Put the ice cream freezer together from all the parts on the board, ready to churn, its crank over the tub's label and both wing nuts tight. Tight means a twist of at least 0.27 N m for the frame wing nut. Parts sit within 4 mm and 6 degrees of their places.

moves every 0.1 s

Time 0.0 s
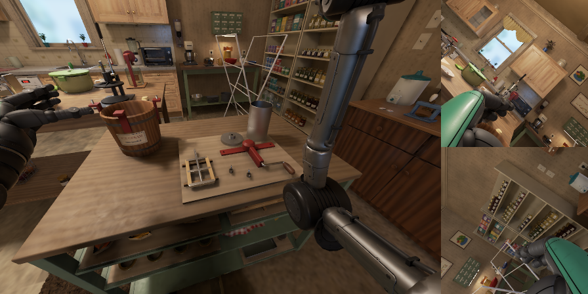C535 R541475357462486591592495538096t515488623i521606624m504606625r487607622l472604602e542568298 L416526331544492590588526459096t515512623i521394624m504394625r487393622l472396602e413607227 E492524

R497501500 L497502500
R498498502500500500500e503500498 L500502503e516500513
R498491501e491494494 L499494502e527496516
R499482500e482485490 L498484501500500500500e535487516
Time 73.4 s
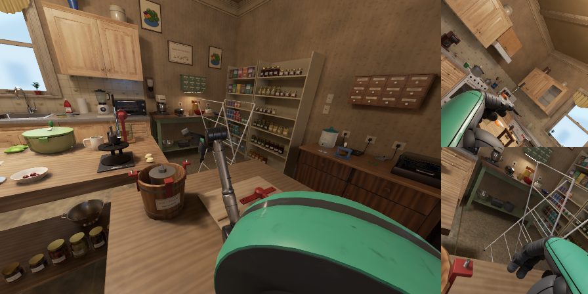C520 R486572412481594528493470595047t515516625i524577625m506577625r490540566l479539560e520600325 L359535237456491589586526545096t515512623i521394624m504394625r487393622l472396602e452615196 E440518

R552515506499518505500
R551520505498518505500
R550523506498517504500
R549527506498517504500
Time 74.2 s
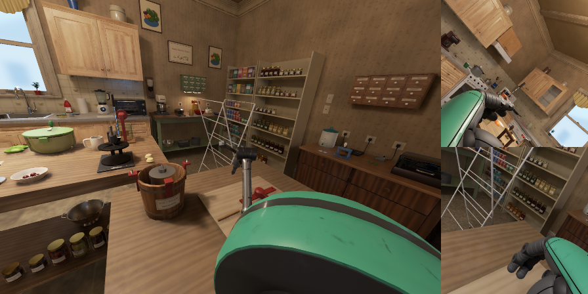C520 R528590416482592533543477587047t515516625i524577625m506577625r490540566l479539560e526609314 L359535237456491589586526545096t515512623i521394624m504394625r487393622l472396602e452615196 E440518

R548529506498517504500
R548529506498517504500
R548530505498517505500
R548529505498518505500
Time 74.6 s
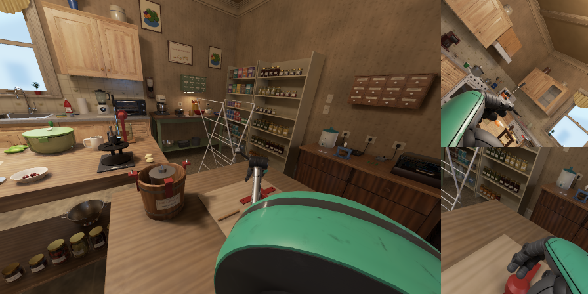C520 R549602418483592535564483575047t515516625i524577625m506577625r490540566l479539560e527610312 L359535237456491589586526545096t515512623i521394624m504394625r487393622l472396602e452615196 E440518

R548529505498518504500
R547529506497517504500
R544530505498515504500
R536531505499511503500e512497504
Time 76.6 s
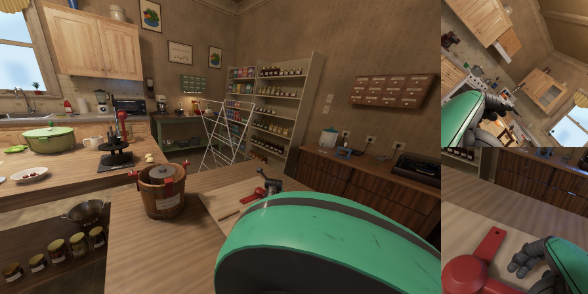C520 R578634421486593535585493553047t515516625i524577625m506577625r490540566l479539560e532609313 L359535237456491589586526545096t515512623i521394624m504394625r487393622l472396602e452615196 E440518

R499518501
R499511501
R499505501
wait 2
Rt500506500i500495500m500495500
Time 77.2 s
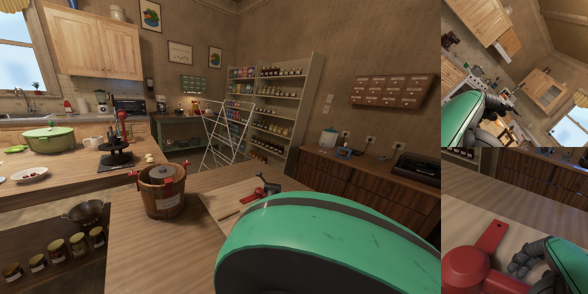C520 R578638421486593535585493553047t515516625i524577625m506577625r490540566l479539560e532609313 L359535237456491589586526545096t515512623i521394624m504394625r487393622l472396602e452615196 E440518

hold
Rt500506500i500495500m500495500
Rt500505500i500495500m500495500
Rt500505500i500495500m500495500
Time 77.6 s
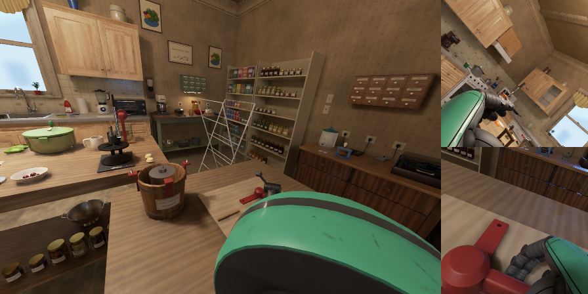C520 R578638421486593535585493553033t515523625i524571625m506571625r490540566l479539560e532609313 L359535237456491589586526545096t515512623i521394624m504394625r487393622l472396602e452615196 E440518

Rt500505500i500495500m500495500
Rt499505500i500495500m500495500
Rt499505500i500495500m500495500
Rt500505500i500495500m500495500
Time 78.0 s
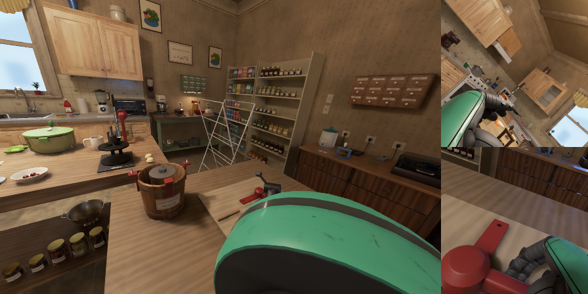C520 R578638421486593535585493553021t515529625i524564625m506564625r490540566l479539560e532609313 L359535237456491589586526545096t515512623i521394624m504394625r487393622l472396602e452615196 E440518

Rt500506500i500495500m500495500
Rt500502500i500499500m500499500
Rt501514495i499494498m500494497r500500498l500500499
Rt503527489i498488495m499488494r500500497l500500497
Rt504535484i497483493m499484492
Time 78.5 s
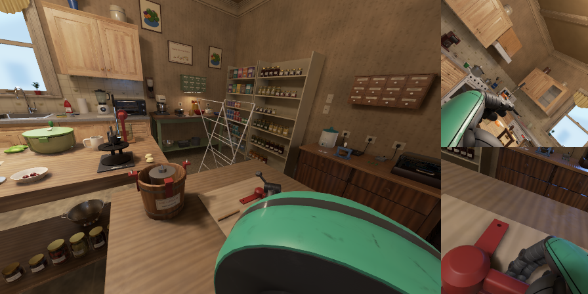C520 R578638421486593535585493553015t515532624i524562625m507562625r490540565l479539559e532609313 L359535237456491589586526545096t515512623i521394624m504394625r487393622l472396602e452615196 E440518

Rt504533485r500500497l501500497
Rt504534485i498483494m499484493r500500497
Rr500500497l501501498
Rm499484492r500500497l500500498
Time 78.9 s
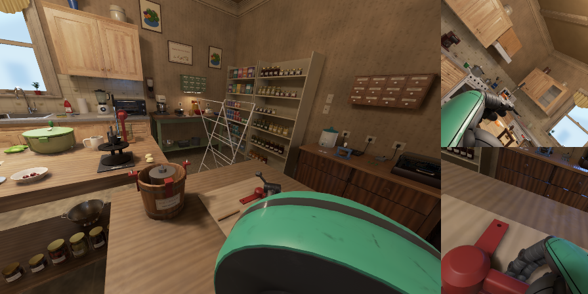C520 R578638421486593535585493553015t515532624i524561625m507562625r490540560l479540555e532609313 L359535237456491589586526545096t515512623i521394624m504394625r487393622l472396602e452615196 E440518

hold
R499495501r500501497l500500498
R499484501
R496471501
R492462499r499501498l500501499
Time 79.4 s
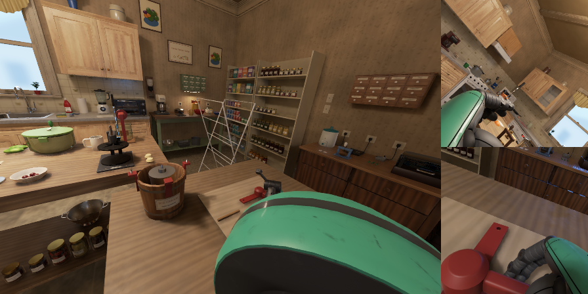C520 R577634421486593534585493553014t514532625i524561626m507561625r490541558l479540553e531609313 L359535237456491589586526545096t515512623i521394624m504394625r487393622l472396602e452615195 E440518

R483457496502500500500
R474458495
R466462494502500501500t505534484m498485493r500501499l500501499
R464464494502500501500
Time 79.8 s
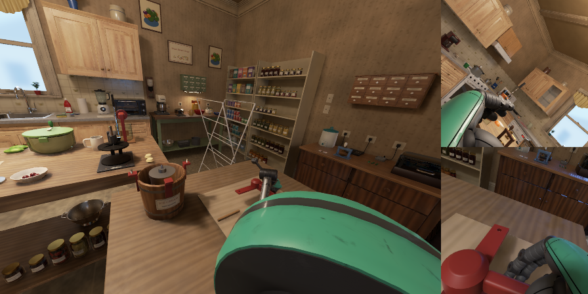C520 R568618419486593535585493552014t514532625i524561626m507561625r490542557l478541552e526608314 L359535237456491589586526545096t515512623i521394624m504394625r487393622l472396602e452615196 E440518

R463464494502499501500e489499501
R463463494e490498502
R463464493502500501500e489497504
R462464493503500501500
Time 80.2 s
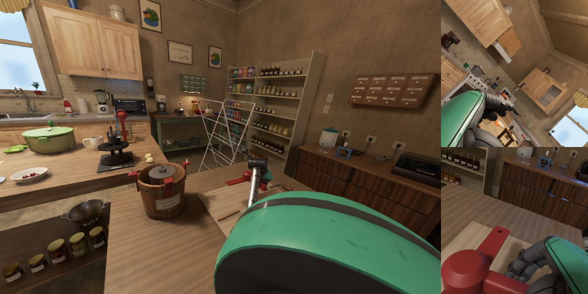C520 R553605417486592537585492553014t514532625i524561626m505560625r490543556l478542551e521608314 L359535237456491589586526545096t515512623i521394624m504394625r487393622l472396602e452615196 E440518

R462464493
R462464493
R463464494502499501500
R463463494503499501500
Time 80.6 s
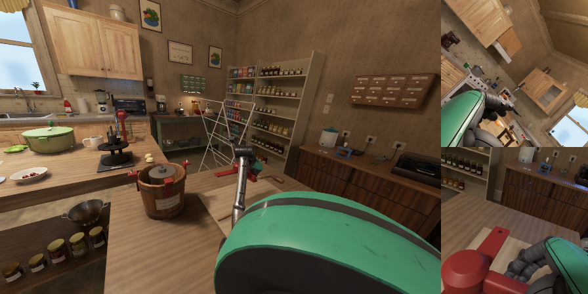C520 R538591414485591538585492553014t514532625i524561626m505560625r490543556l478542551e515605317 L359535237456491589586526545096t515512623i521394624m504394625r487393622l472396602e452615196 E440518

R463464493t506535484i496482493m500486493
R462466493
R460470493502500501500
R458474492
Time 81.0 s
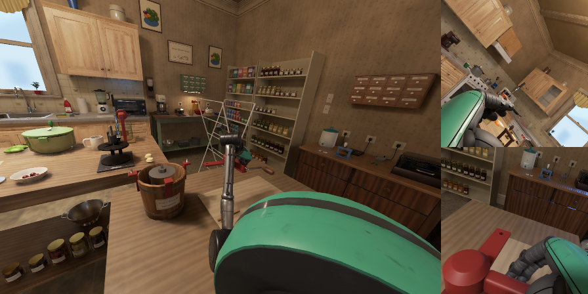C520 R523578411485591540585491553014t514532625i522562626m505561625r490543556l478542551e509601321 L359535237456491589586526545096t515512623i521394624m504394625r487393622l472396602e452615196 E440518

R457479492502499501500
R455484492502499501500
R454488491e478492498
R452492491502500501500e472492493
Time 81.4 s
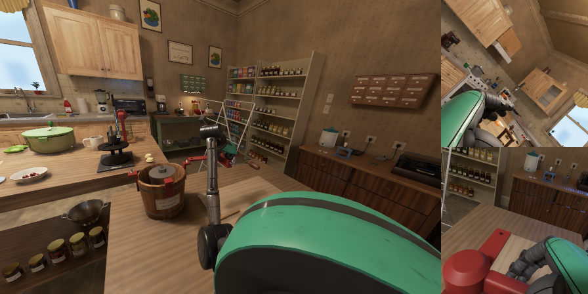C520 R505572408484590541584490553014t514532625i522562626m505560625r490542556l478542551e501598321 L359535237456491589586526545096t515512623i521394624m504394625r487393622l472396602e452615196 E440518

R451494491503500501500e474492492
R450495491
R451495490502499500500
R451496490502499500500e487492499
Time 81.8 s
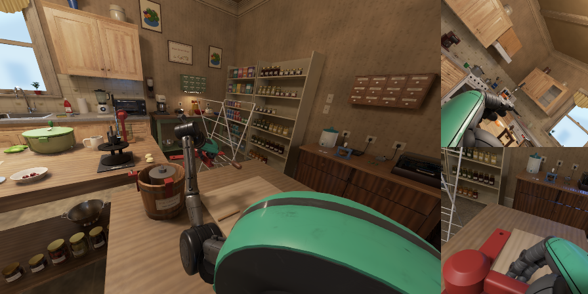C520 R485570405484589543584489553014t514532625i522562626m505561625r490542556l478542551e491595317 L359535237456491589586526545096t515512623i521394624m504394625r487393622l472396602e452615196 E440518

R451496491e487491499
R451495491502500501500e484489498
R451495491
R451496490502499501500
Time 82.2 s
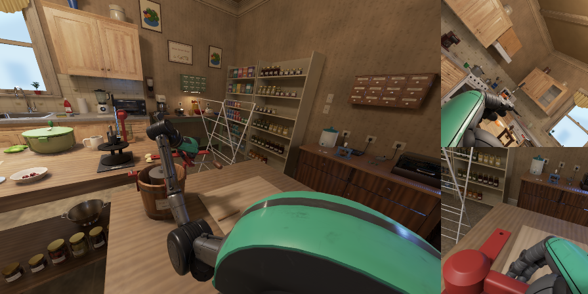C520 R465569402484588544584489553014t514532625i522562626m505560625r490542556l478542551e485591316 L359535237456491589586526545096t515512623i521394624m504394625r487393622l472396602e452615196 E440518

R452495490t505534484i499481492r500501500
R453495491502500501500
R462499493502500501500
R476506495
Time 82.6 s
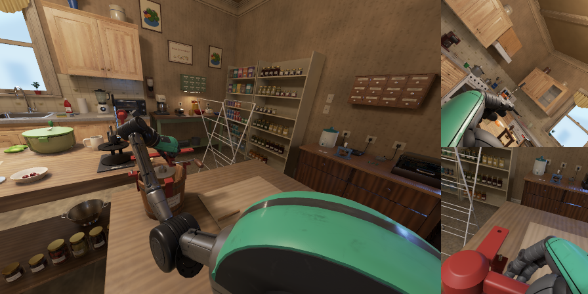C520 R447569398484587546584488553014t514532625i525561625m505560625r490543556l478542551e477585314 L359535237456491589586526545096t515512623i521394624m504394625r487393622l472396602e452615196 E440518

R489508497
hold
hold
hold
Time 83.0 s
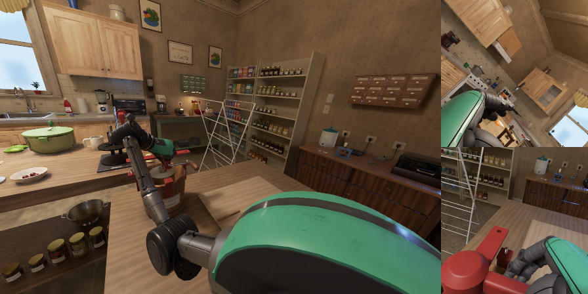C520 R444571398483587546584488553014t514532625i525561625m505560625r490543556l478542551e476585312 L359535237456491589586526545096t515512623i521394624m504394625r487393622l472396602e452615195 E440518

hold
R499499500502500501500
R499499499
R501502495
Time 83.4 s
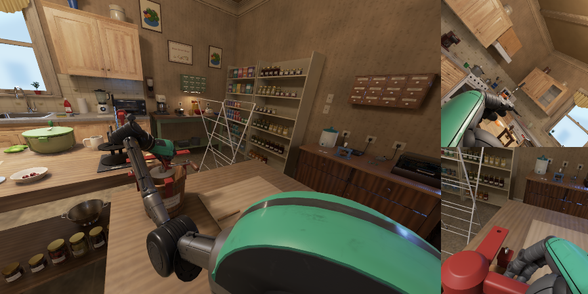C520 R444571398483587547584489553014t514532625i525561625m505560625r490543556l478542551e477586312 L359535237456491589586526545096t515512623i521394624m504394625r487393622l472396602e452615196 E440518

R503505490
R505508488
R504507488
R503507492
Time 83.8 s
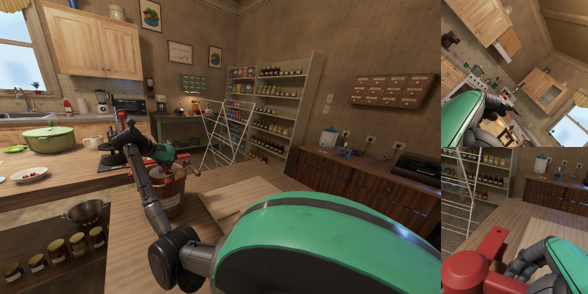C520 R446575393482587547584489553014t514532625i525561625m505560625r490543556l478542551e479590309 L359535237456491589586526545096t515512623i521394624m504394625r487393622l472396602e452615196 E440518

R501507495
R500505498t507535484i496482492
hold
hold
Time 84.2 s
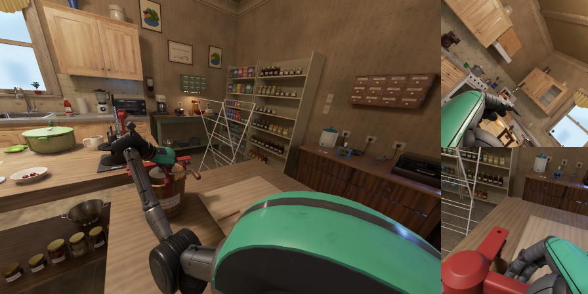C520 R446577392483587547584488553014t514532625i524561625m505560625r490543556l478542551e480592308 L359535237456491589586526545096t515512623i521394624m504394625r487393622l472396602e452615195 E440518

hold
hold
hold
R499497499
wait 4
R499500500
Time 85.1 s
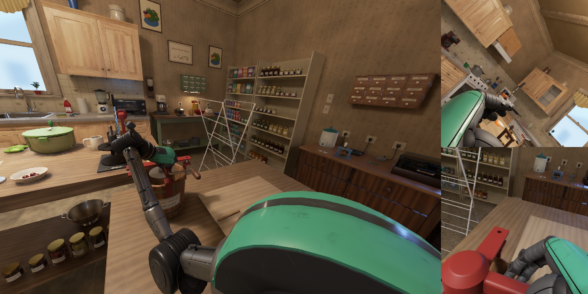C520 R446577392483587547584488553014t514532625i524561625m505560625r490543556l478542551e479592308 L359535237456491589586526545096t515512623i521394624m504394625r487393622l472396602e452615196 E440518

R499502500501501499500
R499504500
R499503500
R499504500
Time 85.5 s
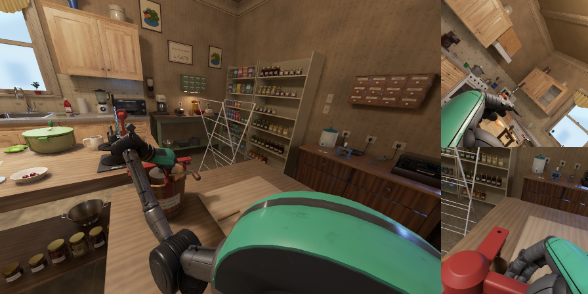C520 R446579393484587547584487552014t514532625i524561625m505560625r490543556l478542551e480593308 L359535237456491589586526545096t515512623i521394624m504394625r487393622l472396602e452615196 E440518

R499503499
R499502499
hold
hold
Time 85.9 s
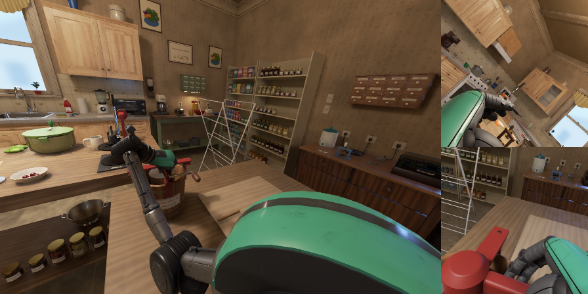C520 R446580393484587547584488552014t514532625i524561625m505560625r490543556l478542551e480593307 L359535237456491589586526545096t515512623i521394624m504394625r487393622l472396602e452615196 E440518

hold
R499499500
R499501500
R499503500
R499503499
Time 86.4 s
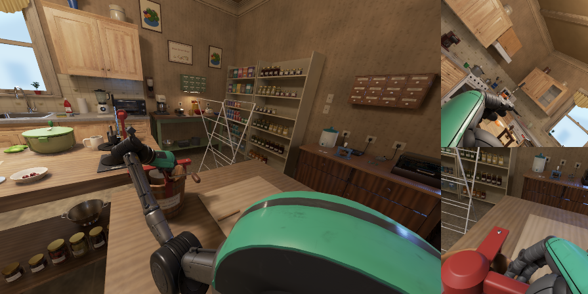C520 R446582393484587547584488552014t514532625i524561625m505560625r490543556l478542551e480594307 L359535237456491589586526545096t515512623i521394624m504394625r487393622l472396602e452615196 E440518

R499503499
R500503499
R500503500
R499505500
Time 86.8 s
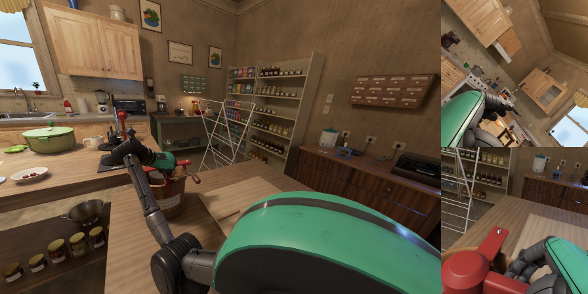C520 R446583393484587547584487552014t514532625i524561625m505560625r490543556l478542551e481594307 L359535237456491589586526545096t515512623i521394624m504394625r487393622l472396602e452615196 E440518

R499499500
hold
Rt508535484i496481492m500487494
hold
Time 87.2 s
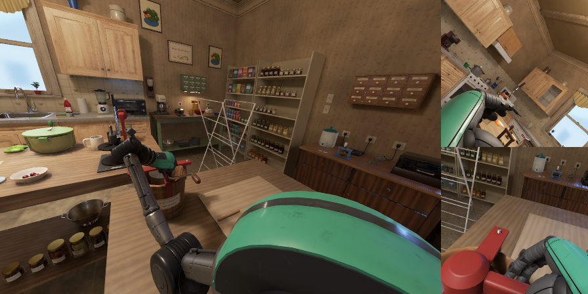C520 R446582393484587546584487552014t514532625i522561625m506560625r490543556l478542551e481594307 L359535237456491589586526545096t515512623i521394624m504394625r487393622l472396602e452615196 E440518

hold
hold
R499501501501500500500t504520493i500489496m500492497
Rt500502500i500499500m500499500
Rt500499500i500501500m500501500
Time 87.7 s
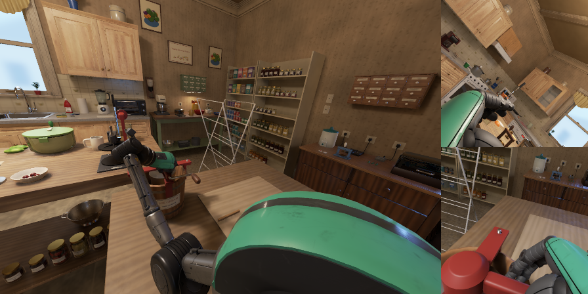C520 R446582393484587547584487552017t514530625i522562626m506561626r490543556l478542551e481594307 L359535237456491589586526545096t515512623i521394624m504394625r487393622l472396602e452615196 E440518

Rt500499500i499502500m500502500
Rt500499499m500502499
Rt500499500i500503500m500503500
Rt501493499i501507500m500507500r500499502l500499501
Rt501490500i501512500m500511500r500498506l501498505
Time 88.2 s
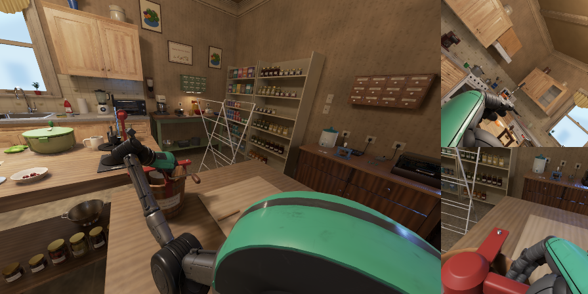C520 R446582393484587547584487552025t514527625i521566626m506566625r490543557l478541551e481594307 L359535237456491589586526545096t515512623i521394624m504394625r487393622l472396602e452615196 E440518

Ri502508500r500499504l500499505
Rt500496500r500497504l500499505
Rr500498504l500499504
Rr500499504l500500504
